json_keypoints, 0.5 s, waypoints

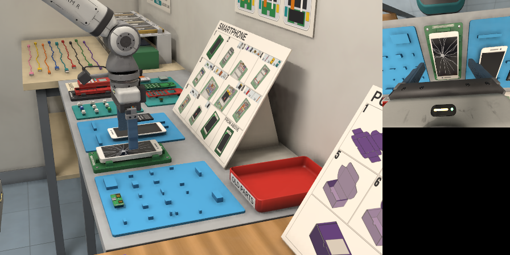R 475 31 64, 1 0 -100, -2 100 0, 110. Base. Camera 309 -1012 492, 27 89 -37, 96 -30 0
{"arm": {"points": [474.3, 31.5, 184.4, 476.9, -33.5, 64.5, 473.7, 96.4, 64.4]}, "base": [0.0, 0.0, 0.000]}

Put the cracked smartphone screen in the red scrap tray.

{"arm": {"points": [475.5, 31.5, 164.2, 477.1, -29.9, 44.4, 474.1, 92.0, 43.9]}, "base": [0.1, 0.0, 0.000]}
